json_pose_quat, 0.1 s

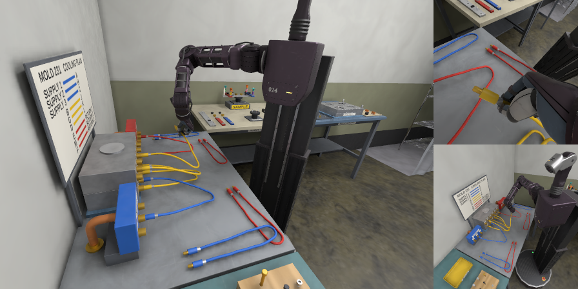R 226 -424 160, 21 -44 -87, -87 31 -37, 0, tips 14 35 102, 18 41 105, 4 37 103, -8 36 47, -18 35 43. Base. Camera 909 234 572, -76 -49 -44, -57 82 7
{"arm": {"position": [0.226, -0.424, 0.160], "rotation": [0.032, 0.529, -0.810, 0.251], "gripper": 0.000, "thumb": [0.014, 0.035, 0.102], "index": [0.018, 0.041, 0.105], "middle": [0.004, 0.037, 0.103], "ring": [-0.008, 0.036, 0.047], "little": [-0.018, 0.035, 0.043]}, "base": [0.000, 0.000, 0.000]}

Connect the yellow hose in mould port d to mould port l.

{"arm": {"position": [0.246, -0.449, 0.165], "rotation": [-0.014, 0.633, -0.729, 0.261], "thumb": [0.015, 0.051, 0.095], "index": [0.016, 0.031, 0.100], "middle": [0.004, 0.030, 0.099], "ring": [-0.009, 0.036, 0.046]}}
